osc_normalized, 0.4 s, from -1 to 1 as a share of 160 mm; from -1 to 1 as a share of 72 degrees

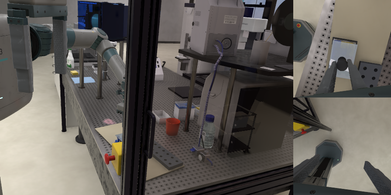R 358 -219 1446, 0 0 -100, 0 -100 0, 128. L 404 482 970, 0 0 -100, 49 87 0, 30. Base. Camera 623 -692 1597, -11 93 -34, 99 14 7

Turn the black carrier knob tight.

[0.000, 0.000, 0.000, 0.000, 0.000, 0.000, -1.00, -0.004, 0.001, -0.002, 0.000, 0.001, 0.574, 0.29, 0.000, 0.000, 0.000]
